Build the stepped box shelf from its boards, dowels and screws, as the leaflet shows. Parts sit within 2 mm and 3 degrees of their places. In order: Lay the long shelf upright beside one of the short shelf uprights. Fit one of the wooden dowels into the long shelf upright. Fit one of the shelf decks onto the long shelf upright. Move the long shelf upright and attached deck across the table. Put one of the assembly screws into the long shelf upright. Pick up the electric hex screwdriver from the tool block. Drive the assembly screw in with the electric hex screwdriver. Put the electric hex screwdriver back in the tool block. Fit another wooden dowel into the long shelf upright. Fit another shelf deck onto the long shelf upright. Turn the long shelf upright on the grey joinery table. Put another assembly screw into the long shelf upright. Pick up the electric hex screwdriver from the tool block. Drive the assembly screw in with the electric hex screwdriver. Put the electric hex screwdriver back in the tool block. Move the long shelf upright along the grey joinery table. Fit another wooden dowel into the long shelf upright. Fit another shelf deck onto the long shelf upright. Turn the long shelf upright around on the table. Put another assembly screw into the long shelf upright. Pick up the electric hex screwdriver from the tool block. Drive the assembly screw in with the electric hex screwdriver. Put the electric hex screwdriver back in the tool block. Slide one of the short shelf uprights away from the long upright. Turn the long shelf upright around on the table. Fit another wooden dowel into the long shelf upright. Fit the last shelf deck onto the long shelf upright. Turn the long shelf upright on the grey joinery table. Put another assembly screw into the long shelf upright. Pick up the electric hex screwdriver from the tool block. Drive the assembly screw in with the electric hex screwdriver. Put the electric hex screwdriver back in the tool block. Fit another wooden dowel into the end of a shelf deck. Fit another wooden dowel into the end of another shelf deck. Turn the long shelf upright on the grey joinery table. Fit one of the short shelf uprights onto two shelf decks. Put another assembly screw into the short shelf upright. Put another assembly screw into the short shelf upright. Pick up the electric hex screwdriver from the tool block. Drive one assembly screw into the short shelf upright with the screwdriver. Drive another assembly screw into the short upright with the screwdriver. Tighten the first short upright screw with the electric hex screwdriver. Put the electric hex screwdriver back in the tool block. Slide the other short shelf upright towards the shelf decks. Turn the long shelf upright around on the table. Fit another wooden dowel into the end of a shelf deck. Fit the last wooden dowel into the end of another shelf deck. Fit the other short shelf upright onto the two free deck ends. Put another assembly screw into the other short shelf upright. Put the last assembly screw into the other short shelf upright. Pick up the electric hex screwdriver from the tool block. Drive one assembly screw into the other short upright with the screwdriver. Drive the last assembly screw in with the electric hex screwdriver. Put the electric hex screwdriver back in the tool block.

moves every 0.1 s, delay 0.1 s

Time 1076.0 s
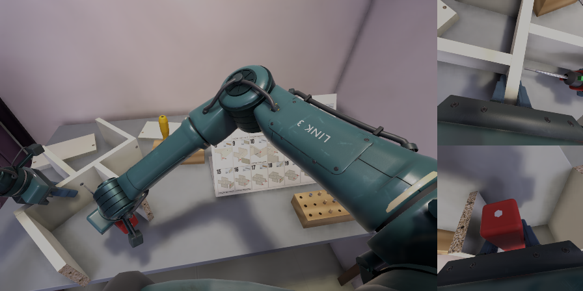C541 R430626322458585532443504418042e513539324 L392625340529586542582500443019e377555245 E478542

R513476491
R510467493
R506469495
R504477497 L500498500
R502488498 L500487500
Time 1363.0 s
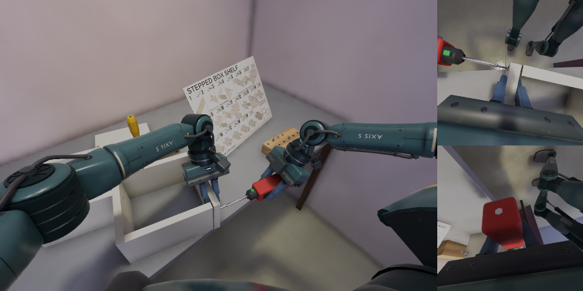C541 R532622340451585482542505409042e613547304 L495621328515593465409499458018e443557288 E478542

hold
R494498495
hold
hold
hold
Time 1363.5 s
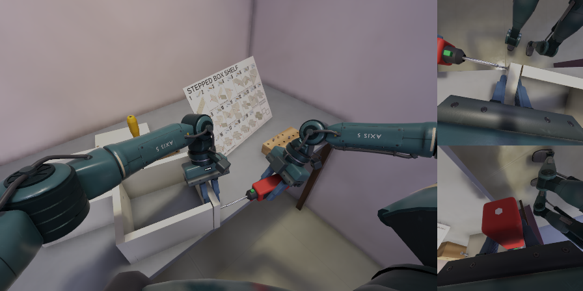C541 R532622339452586481541503409042e612547304 L495621328515593465409499458018e443557288 E478542

hold
R493498495
hold
hold
R492499495 L509500502501497497500
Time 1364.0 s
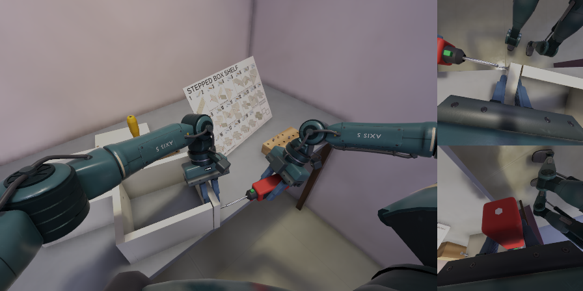C541 R532622339452586481541502409042e612547304 L495621328515593465409499458018e443557288 E478542

hold
hold
hold
hold
hold
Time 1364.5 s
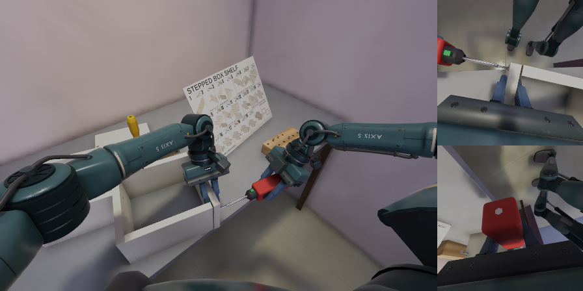C541 R532622340451586482542504409042e612547304 L495621329515593465409499458018e443557288 E478542

hold
hold
hold
hold
hold
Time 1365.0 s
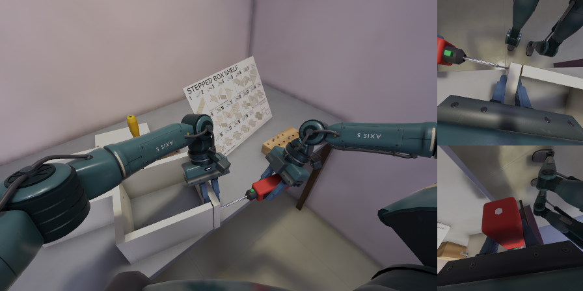C541 R532622339452586481541503409042e612547304 L495621329515593465409499458018e443557288 E478542

hold
hold
hold
hold
R492499494
L509500501
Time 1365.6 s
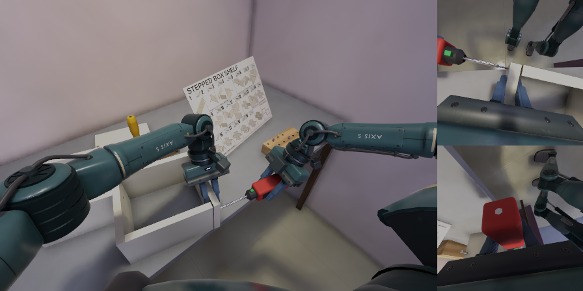C541 R532622340451585482542505409042e612547304 L495621329515593465409499458018e443557288 E478542

hold
hold
hold
hold
R495499495 L507500500501498498500
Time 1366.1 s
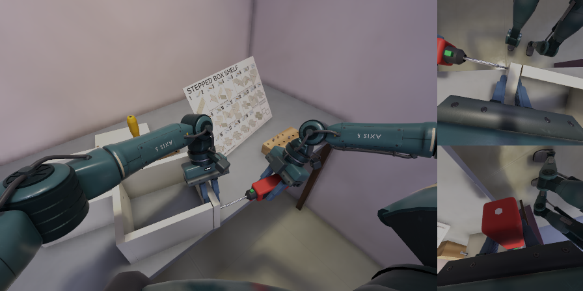C541 R532622340452586482542504409042e612547304 L495621329515593465409499458018e443557288 E478542

R496499496 L505500499501499498500
R498498497 L503500498500500499500
R500498498 L501500498500501499500
R500498499500500502500 L500500498
R500498500502500503500
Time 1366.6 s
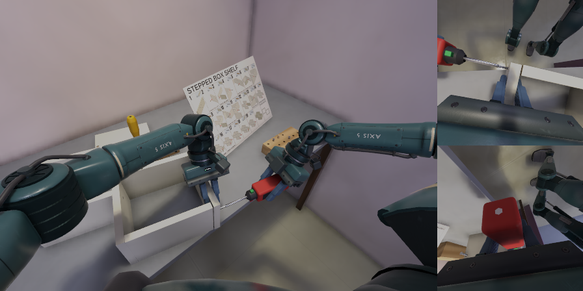C541 R532622339452585480541502409042e612548304 L495621328515593465409499458018e443557288 E478542

R500497500503500503500
R501497501503500503500
R502497502
R503498502
R504498502
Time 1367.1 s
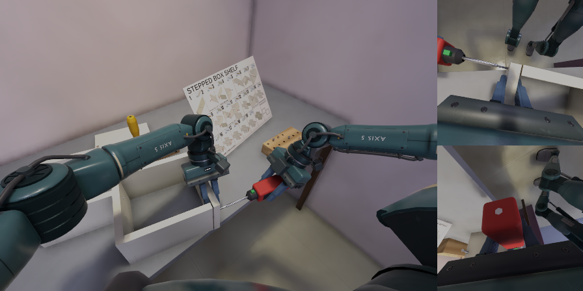C541 R532623339450585484541507409042e614547303 L495621328515593465409499458018e442557288 E478542

R506499502
R506499502
R505499502
R503499501
hold
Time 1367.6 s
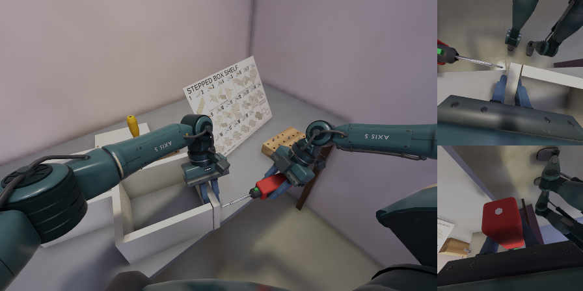C541 R535622341448584484541508409042e614547302 L495621328515593465409499458018e442557288 E478542

hold
hold
hold
R500499499
hold
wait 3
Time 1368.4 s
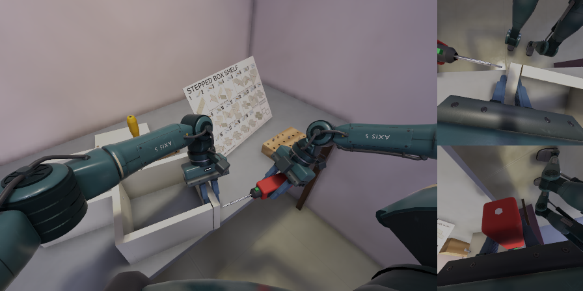C541 R535622341449584484541507409042e614547302 L495621328515593465409499458018e442557288 E478542

hold
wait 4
R507494503 L500500499500500500522
R514488506
R515476507
R511467505
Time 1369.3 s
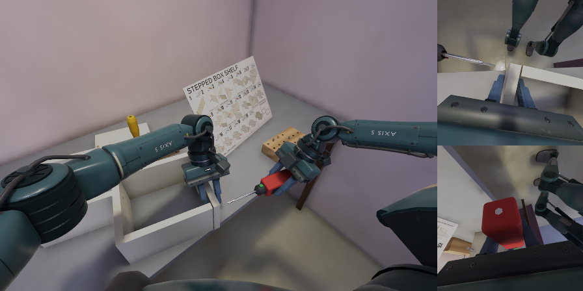C541 R539619342449584483541507409042e615545300 L495621328515593465409499459032e442557288 E478542

R507469504
R505478503 L500498500
R502488501 L500488500
L500476500
L500465500
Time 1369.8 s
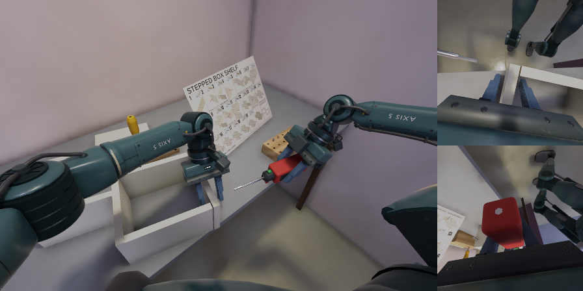C541 R542607344449584484541507409042e618542297 L495619328515593465409499458040e442556288 E478542

L501460500
L500465500
L500475500
L500487500
hold
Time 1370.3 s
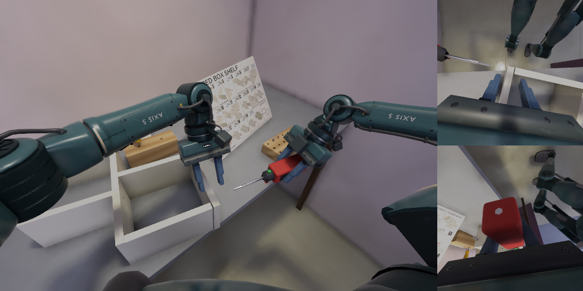C541 R542607344449584484541507409042e618542297 L495601328515593466409499458040e439547290 E478542

hold
hold
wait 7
B500498501
B499494503
B499489504
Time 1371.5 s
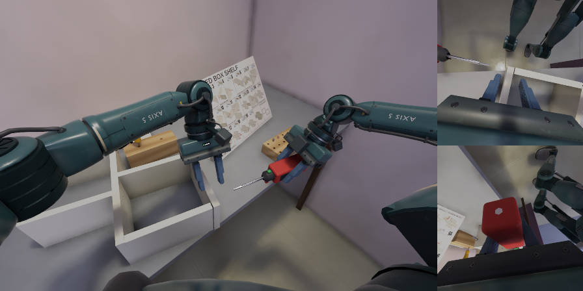C541 R542607344449584484541507409042e618542297 L496601328515593465409499458040e439547290 E478542

B498484506
B497480508
R501499500 B497476510
B497472511
L500500500 B497469513
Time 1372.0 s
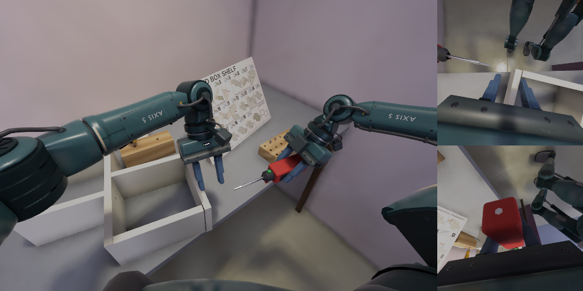C541 R542607344449584484541507409042e618542297 L496601328515593465409499458040e439547290 E478542

B496467514
B496465515
R500499500 B496464515
B496463515
B496463515
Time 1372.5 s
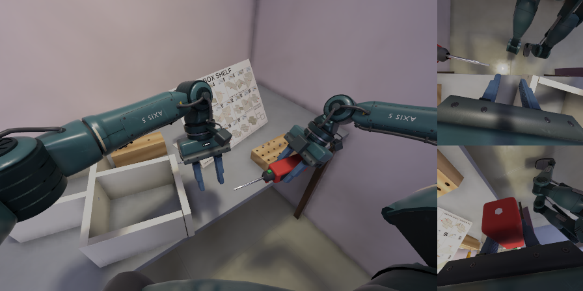C541 R542607344449584484541507409042e620542298 L495601328515593465409499458040e440547290 E478542

B496463515
B496464515
B496465515
B496468514
B496471512
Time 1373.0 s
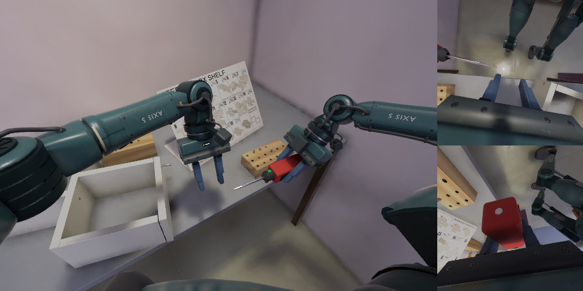C541 R542607344449584484541507409042e618542297 L495601328515593465409499458040e439547290 E478542

B497474510
B497478509
B498482508
B498486506
B499491504
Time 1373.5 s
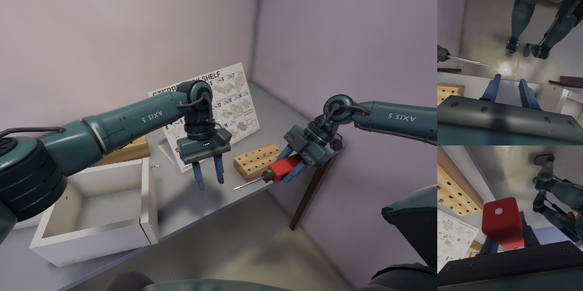C541 R542607344449584484541507409042e618542297 L495601328515593465409499458040e438547290 E478542

B499496501
hold
hold
hold
hold
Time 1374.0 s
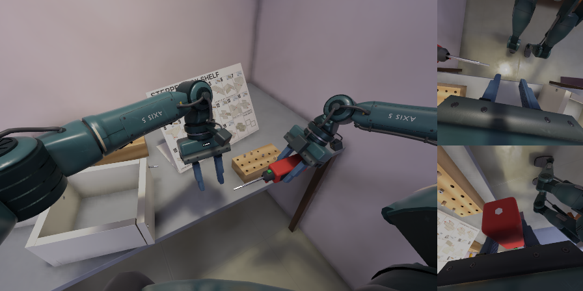C541 R542607344449584484541507409042e618542297 L495601328515593465409499458040e439547290 E478542

R491507509503503499500 L499484497501493500500
R479514519507505498500 L499468493502484499500
R467513528513507497500 L497460492504476497500
R458507534519509498500 L495460492505470496500
R451499534522508502500 L492466493505467494500
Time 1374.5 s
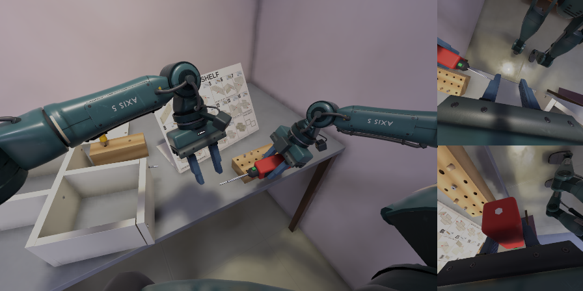C541 R531612353451587500534519408042e614545302 L495588325525594475424504436040e428542288 E478542

R447494532523506506500 L490475495505467493500
R446498529521502509500 L487484499504467493500
R447506526518499511500 L485490501503467492500
R451517523514497512500e471522519 L482496503502466492500
R456524519511496511500e470524516 L478500505502466492500
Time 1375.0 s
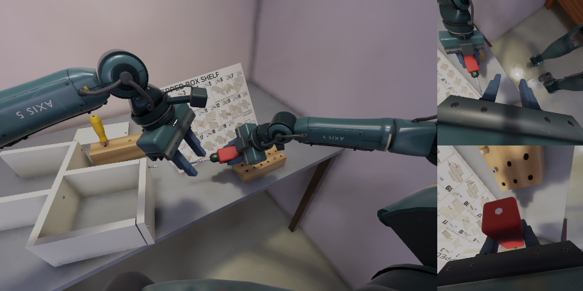C541 R506613368442575531524552418042e602553314 L489578324542591503471517406040e405539279 E478542

R466524515508497508500e475521511 L475504507502467492500
R477519510505498506500 L473507508502467492500
R489510505503499503500 L470511509501467492500
L467514509501467491500
L463517511502467491500
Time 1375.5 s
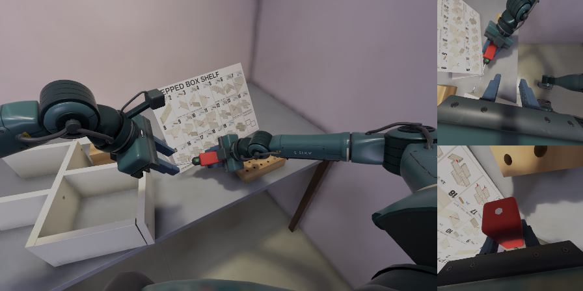C541 R490624374431562537519565426042e590563319 L473581328543582537540520410040e390542266 E478542

L460519512502467492500
L458523513502467493500
L456525513503467493500
R500499500 L453527514503467493500
L452527514504468493500e496522483
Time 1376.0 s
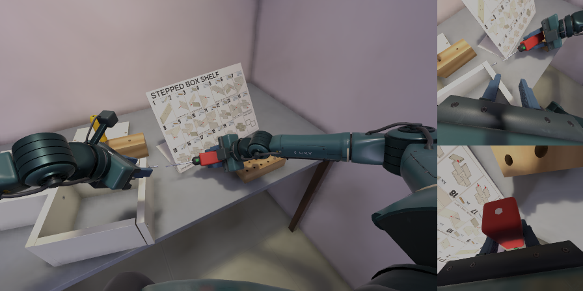C541 R490624374431562537519565426042e590563319 L451593335523575562586514452040e381551254 E478542

L458524512504473495500e498518487
L469518509503480497500e500513493
L483510505501489499500
hold
hold
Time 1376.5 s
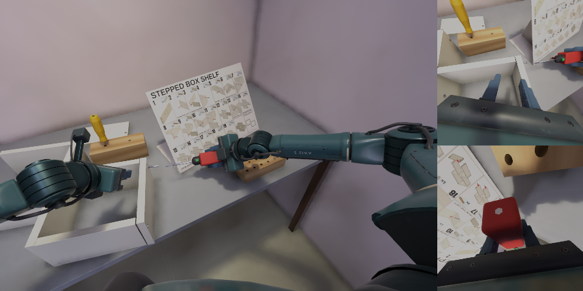C541 R490624374431562537519565426042e590563319 L435602339503571570599509486040e380559248 E478542

hold
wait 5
R495498502
R492496504
R493496504
hold
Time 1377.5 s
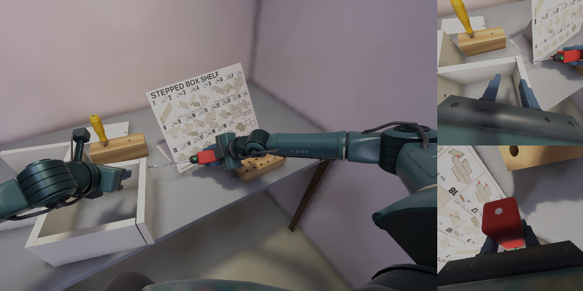C541 R488623375431562537519565426042e588563320 L435602339503571570599509487040e380559248 E478542

R500499500
hold
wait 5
R501501500 L504500513495497499500
R501502500 L507500526488494498500
L508499535480491497500
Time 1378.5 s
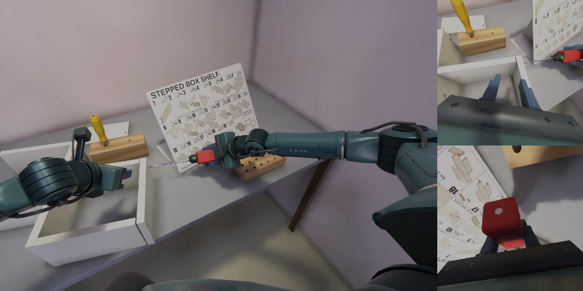C541 R488623376431562537519565427042e588563321 L435603341502573568599508488040e382559251 E478542

L505497536475488496500
L503495526472487496500
R500499500 L501495514471487496500
L504496502472487496500
L509497493474487496500
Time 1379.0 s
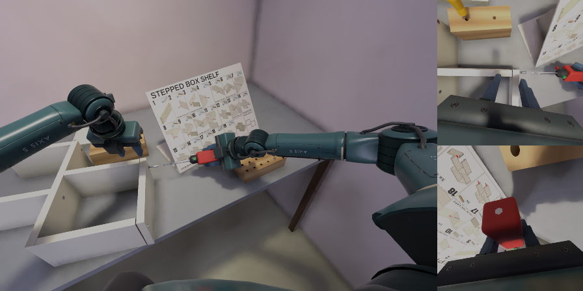C541 R488624376431562537519565426042e588563320 L437601356497596529600500508040e402551275 E478542

L512498490478489497500
L513499490484492498500
L509500494492496499500
L502500498
hold
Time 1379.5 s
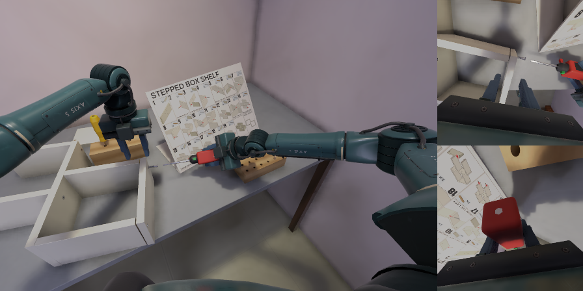C541 R488624376431562537519565426042e588563320 L443600353501600494597500524040e418547285 E478542

L499500500500500500500
R500499500
hold
L500500500
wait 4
L500510499
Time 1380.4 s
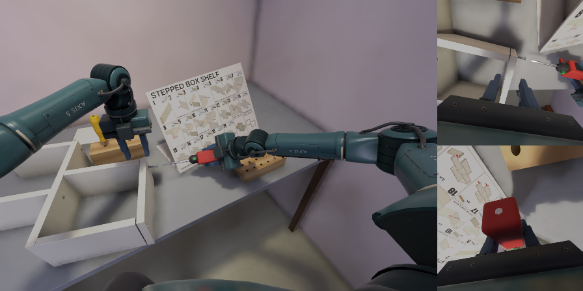C541 R488624376431562537519565426042e588563320 L443600353501600494597500525040e418547285 E478542

L499521499500500501500
L499529499
L500531499
L500532500500501500500
L500531500
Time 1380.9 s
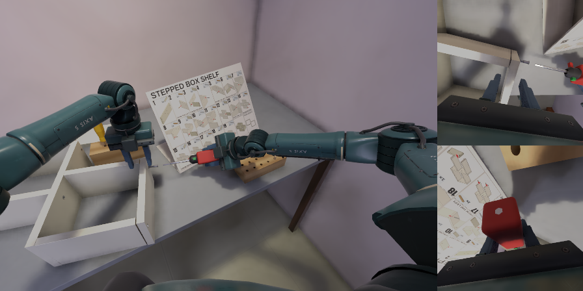C541 R488624376431562537519565426042e588563320 L443611352500600494597501525040e419552284 E478542

L500527500
L500521500
L500512500
hold
hold
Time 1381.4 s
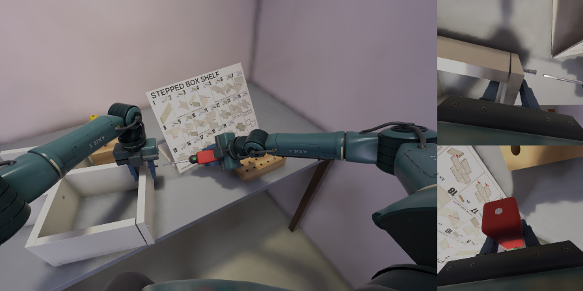C541 R488624376431562537519565426042e588563320 L443624352500600494597501524040e423558284 E478542

hold
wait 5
R498500500 L500500499500500500460
R496500500
R496500499
hold
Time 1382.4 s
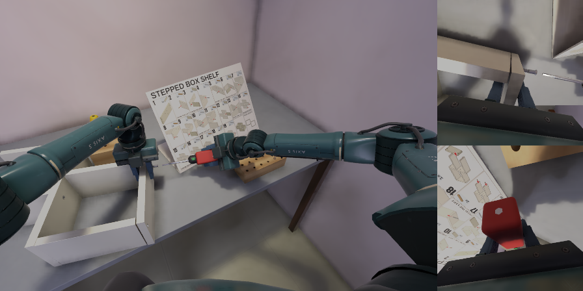C541 R487624376431562537519565426042e587564321 L443624352500600494597501524023e422558284 E478542

L499500500
R500499500
hold
hold
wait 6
R497499499
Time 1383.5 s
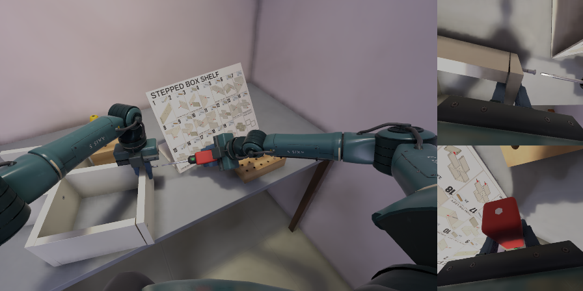C541 R486624376431562537519565426042e587564321 L443624352501600494597501524018e422558284 E478542

R494499498
R494499498
R497499498
R498499499
R498499499
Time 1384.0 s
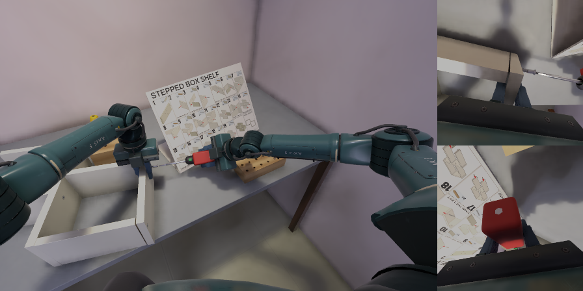C541 R484624375431562537519565426042e585565321 L443624352501600494597501524018e422558284 E478542

R497499499
R497499499
R497499499
hold
R497499499 L499500500
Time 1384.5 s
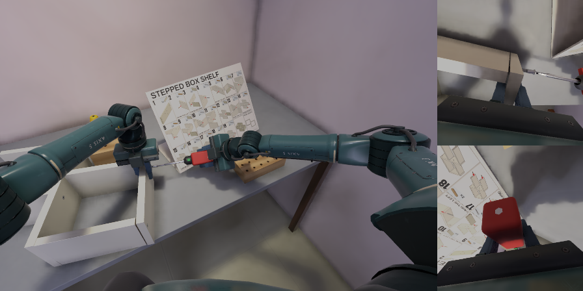C541 R483624375431562537519565426042e585566321 L443624352501600494597501524018e422558284 E478542

L500500500
R497499499 L502500501
R496499499 L503500501500501500500
hold
R495500498 L504500501500502500500
hold
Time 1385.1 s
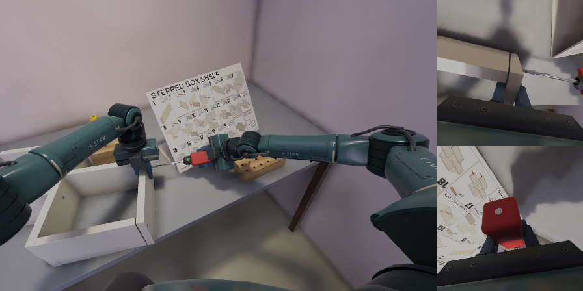C541 R482624375431562537519565426042e584566321 L443624352501600494597501524018e423558284 E478542

hold
R498500499
hold
hold
hold
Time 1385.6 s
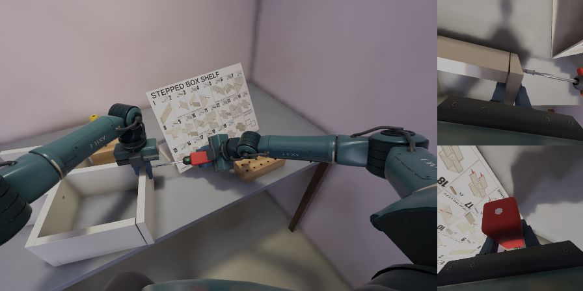C541 R482624375431562537519565427042e584566321 L443624352501600494597501524018e423558284 E478542

R498500499
R497500499
hold
R497500499
R496500499 L505500501
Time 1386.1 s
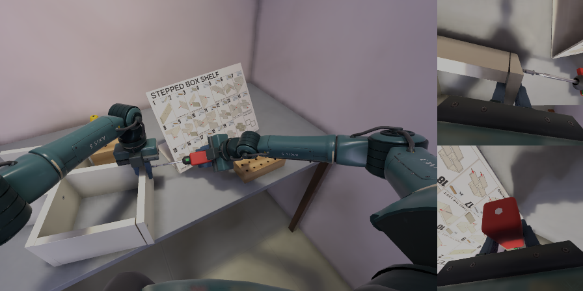C541 R482624375431562537519565427042e584566321 L443624352501600494597501524018e423558284 E478542

hold
R496500499
R495500498
hold
R494500498
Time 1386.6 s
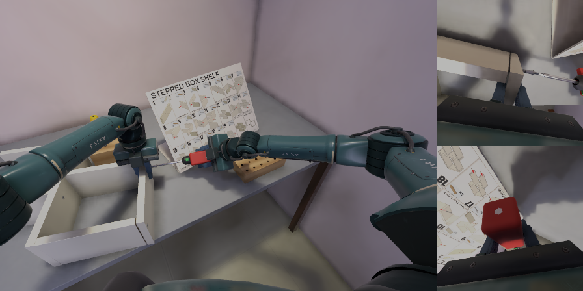C541 R482623375431562537519566427042e584566321 L443624352500600494597501524018e423558284 E478542

hold
R494500498
hold
R494500498
hold
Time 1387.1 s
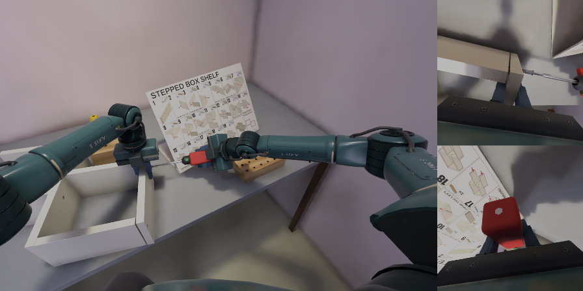C541 R482623375431562537519566427042e584566321 L443624352500600494597501524018e423558284 E478542

hold
hold
hold
R494500498e495498503
hold
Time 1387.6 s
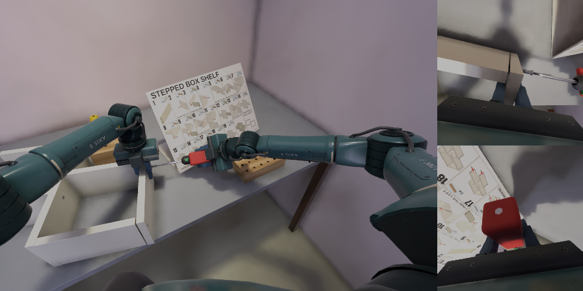C541 R481623375431562537519566427042e584567321 L443624352500600494597501524018e423558284 E478542

R494500498
hold
R494500498
hold
R493500498
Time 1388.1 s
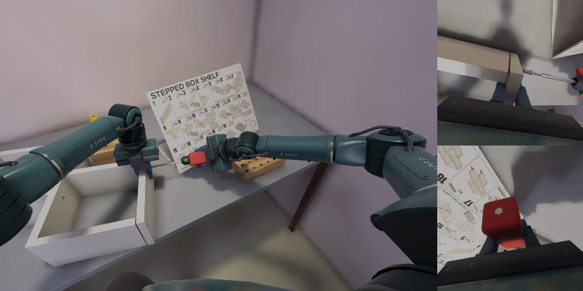C541 R481623374431562538519566427042e584566321 L443624352500600494597501524018e423558284 E478542

hold
hold
hold
R493500498
hold
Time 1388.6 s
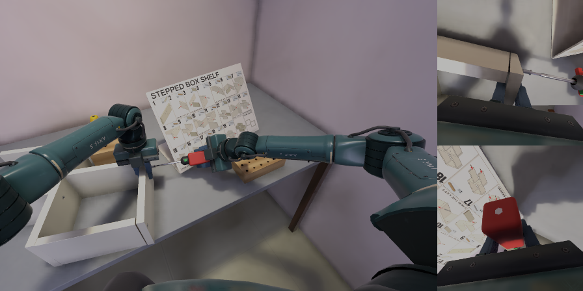C541 R481623374431562538519566427042e583566321 L443624352500600494597501524018e423558284 E478542

hold
R493500498
hold
R493500498
hold
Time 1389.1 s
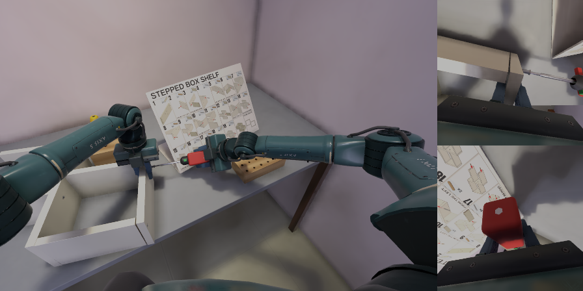C541 R480623374431561538519566427042e583567322 L443624352500600494597501524018e423558284 E478542

R493500498
hold
R493500498
hold
R493501497
